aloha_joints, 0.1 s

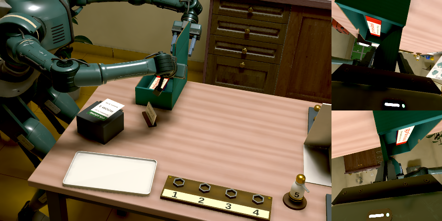R joints 92 41 -92 71 -39 63 112, 581 -116 148, 7 81 -58, -100 8 0, 6. L joints 87 29 -81 61 -45 72 111, 580 52 149, -7 -82 -57, 100 -9 -1, 60. Torso joints 279. Base. Camera 781 -1567 977, -13 82 -56, 98 18 4
[1.520, 0.510, -1.418, 1.072, -0.786, 1.250, 1.932, 0.55, 1.613, 0.717, -1.597, 1.241, -0.684, 1.092, 1.962, 0.06, 0.279, 0.000, 0.000, 0.000]

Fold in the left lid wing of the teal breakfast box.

[1.521, 0.498, -1.419, 1.061, -0.789, 1.243, 1.937, 0.18, 1.613, 0.718, -1.597, 1.243, -0.683, 1.090, 1.962, 0.00, 0.279, 0.000, 0.000, 0.000]
